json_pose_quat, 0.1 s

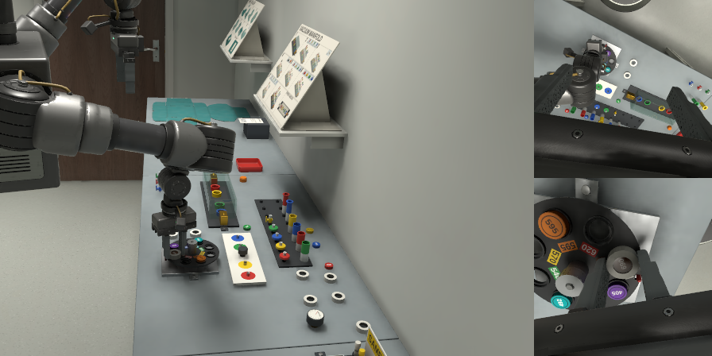R 414 -29 48, 1 0 -100, -99 -16 -1, 34. L 312 52 503, 0 0 -100, 0 100 0, 110. Base. Camera 88 -1243 808, 40 83 -39, 91 -41 7
{"right": {"position": [0.414, -0.029, 0.048], "rotation": [0.003, -0.763, 0.647, -0.002], "gripper": 0.034}, "left": {"position": [0.312, 0.052, 0.503], "rotation": [0.000, 0.000, 1.000, 0.000], "gripper": 0.110}, "base": [0.000, 0.000, 0.000]}

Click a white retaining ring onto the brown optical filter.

{"right": {"position": [0.415, -0.029, 0.049], "gripper": 0.049}}
